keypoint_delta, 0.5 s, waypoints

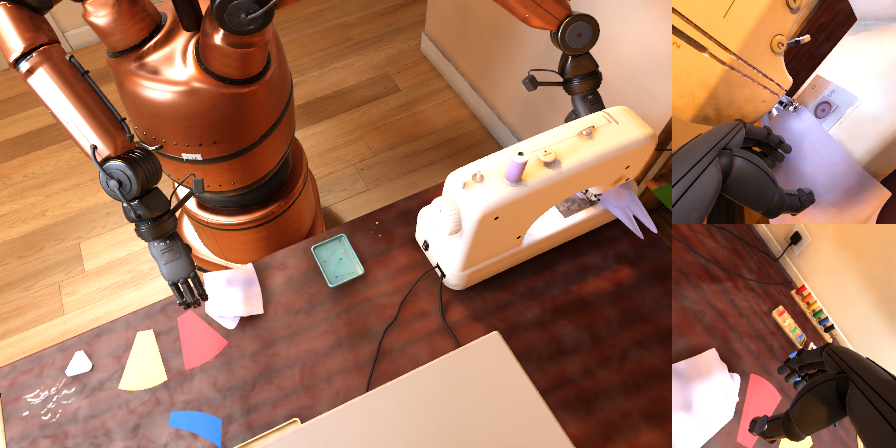R -293 778 381, 0 100 -1, 41 -1 -91, 52, tips 13 7 105, 18 71 105, 3 71 105, -10 72 102. L 413 788 651, 1 100 -1, -46 1 89, 42, tips 12 -12 104, 18 -67 105, 3 -67 105, -10 -68 102. Camera 1635, -6 85 53, 100 7 0

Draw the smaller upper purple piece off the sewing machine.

R500500500502500496498500504t500500500i500500500r500499500 L501512498498500503503499495t500500500i500500500m500500500r500500500
